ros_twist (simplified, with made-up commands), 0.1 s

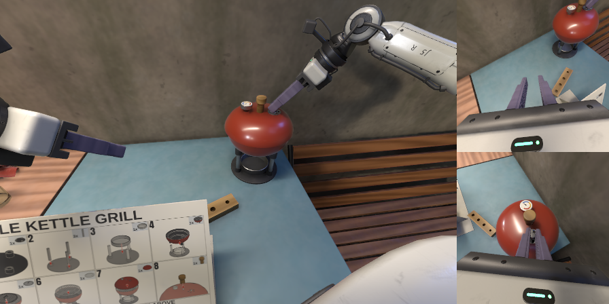R 544 -399 263, 48 34 -81, 58 -81 0, 13. L 509 44 283, 47 -47 -75, -71 -71 0, 30. Base. Head -27 40. Camera 146 -39 515, 68 -35 -64, -45 -89 0

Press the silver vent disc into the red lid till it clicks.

right_twist: {linear: {x: 0.000, y: 0.000, z: 0.000}, angular: {x: 0.00, y: 0.00, z: 0.00}}
right_gripper: {position: 0.000}
left_twist: {linear: {x: 0.000, y: 0.000, z: 0.000}, angular: {x: 0.00, y: 0.00, z: 0.00}}
left_gripper: {position: 0.030}
cmd_vel: {linear: {x: 0.000, y: 0.000}, angular: {z: 0.00}}
head: {pan: 0.00, tilt: 0.00}
